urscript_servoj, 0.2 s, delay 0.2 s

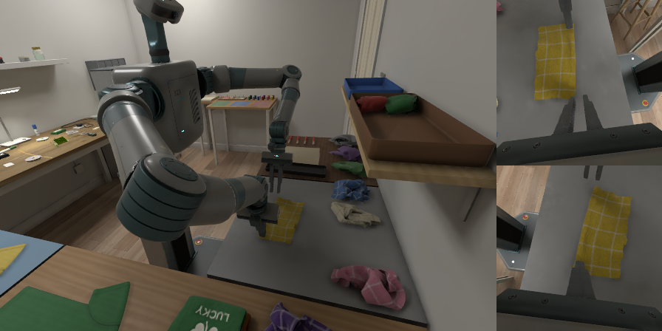R joints 84 47 -123 125 -115 43 -5, 432 -153 777, 0 35 -94, 100 0 0, 0. L joints 89 36 -125 126 -116 43 7, 433 90 801, 0 -34 -94, -100 0 0, 20. Torso joints 722. Camera 591 -769 1377, -27 85 -46, 96 28 -5
servoj([1.4622, 0.8159, -2.1398, 2.1821, -2.0129, 0.7523, -0.0834]) # right
rq_move(255) # right
servoj([1.5563, 0.6326, -2.1855, 2.1999, -2.0300, 0.7422, 0.1290]) # left
rq_move(216) # left
set_torso([0.722])

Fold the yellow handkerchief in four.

servoj([1.4706, 0.8144, -2.1428, 2.1928, -2.0203, 0.7655, -0.0919]) # right
rq_move(225) # right
servoj([1.5727, 0.6373, -2.1849, 2.2007, -2.0062, 0.7537, 0.1309]) # left
rq_move(210) # left
